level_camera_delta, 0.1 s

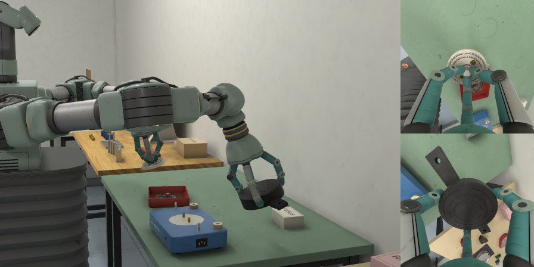R 148 338 1217, 38 92 5, 72 -26 -64, 100, tips 0 -56 147, 51 29 146, -51 29 147. L -169 372 1761, 23 97 7, 80 -23 55, 10, tips 0 13 146, 12 -7 146, -11 -6 146. Base. Camera 489, 0 16 99, 100 0 0

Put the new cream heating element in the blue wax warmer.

R500499500500500500485t500528496i461479491m538480492 L518480437498487489490t500489494i483509490m515508491 B500500500
